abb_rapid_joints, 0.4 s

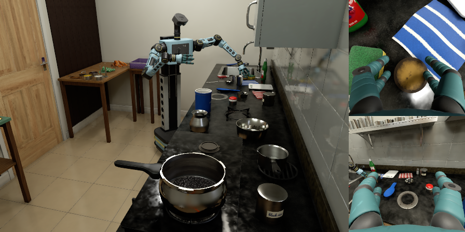R joints 25 36 -3 111 -82 58 -126, 540 -143 333, 48 87 -7, 87 -49 -5, 112, tips 19 -66 131, 19 66 131, -19 66 131, -19 -66 131. L joints 54 108 -95 84 136 -23 50, 339 680 32, 54 11 -84, 24 -97 3, 72, tips 19 44 131, 19 -44 132, -19 -44 131, -19 45 131. Torso joints 715. Base. Camera 2372 -1340 735, -81 45 -38, 49 87 -1
T_ROB_R: MoveAbsJ [24.8,36.0,-2.8,110.8,-82.1,58.1,-125.6], vmax, fine, tool0;
T_ROB_R: g_MoveTo 111.7;
T_ROB_R: Set_thumb [18.6,-65.8,131.2];
T_ROB_R: Set_index [18.6,65.7,131.2];
T_ROB_R: Set_middle [-18.6,65.7,131.2];
T_ROB_R: Set_ring [-18.6,-65.7,131.2];
T_ROB_L: MoveAbsJ [54.0,107.8,-95.4,83.5,136.2,-23.5,50.5], vmax, fine, tool0;
T_ROB_L: g_MoveTo 71.6;
T_ROB_L: Set_thumb [18.5,44.1,131.0];
T_ROB_L: Set_index [18.6,-43.7,131.6];
T_ROB_L: Set_middle [-18.6,-44.1,131.2];
T_ROB_L: Set_ring [-18.6,44.8,131.2];
Set_torso [715.4];
Set_base [0.0,0.0,0.0];

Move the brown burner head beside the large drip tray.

T_ROB_R: MoveAbsJ [25.3,35.9,-3.3,110.6,-82.5,58.0,-125.4], vmax, fine, tool0;
T_ROB_L: MoveAbsJ [55.2,105.7,-97.9,81.5,138.0,-22.4,48.4], vmax, fine, tool0;
T_ROB_L: g_MoveTo 72.1;
T_ROB_L: Set_thumb [18.5,44.3,131.0];
T_ROB_L: Set_index [18.6,-44.1,131.5];
T_ROB_L: Set_middle [-18.6,-44.5,131.1];
T_ROB_L: Set_ring [-18.6,44.8,131.4];
Set_base [0.1,0.0,0.0];
